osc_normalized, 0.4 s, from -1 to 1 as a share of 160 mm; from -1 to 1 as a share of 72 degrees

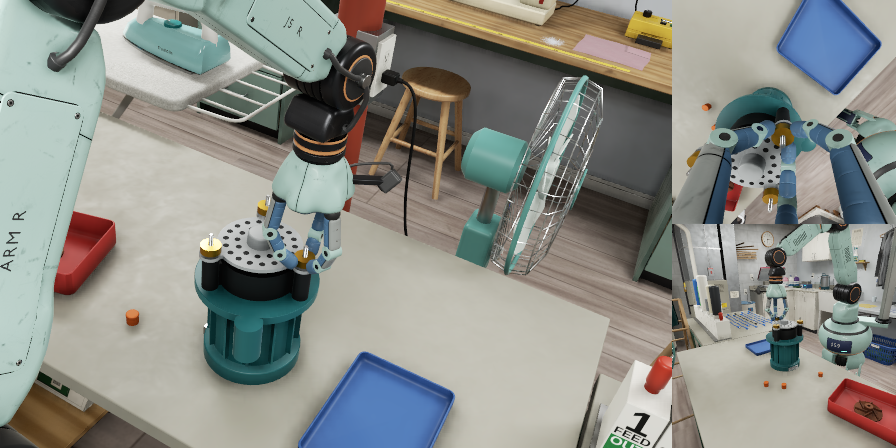R 374 -231 212, 1 0 -100, -94 35 -1, 20, tips 0 -20 147, 15 8 146, -11 13 146. Base. Camera -286 -227 733, 82 -4 -58, 4 -99 13

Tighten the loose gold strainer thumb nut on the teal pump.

[0.003, -0.001, -0.001, -0.002, -0.002, 0.066, 0.74, 0.000, -0.081, 0.035, 0.097, 0.029, 0.045, -0.058, 0.095, 0.044, 0.000, 0.000, 0.000]
